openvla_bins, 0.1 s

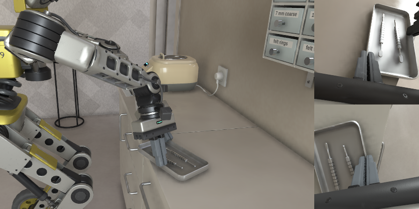R 11 152 732, 19 98 7, -78 19 -60, 3. L 33 104 867, 47 80 -36, -78 19 -59, 2. Camera 415, 4 -94 -34

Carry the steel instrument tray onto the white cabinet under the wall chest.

128 128 128 128 128 128 0 128 128 128 128 128 128 57
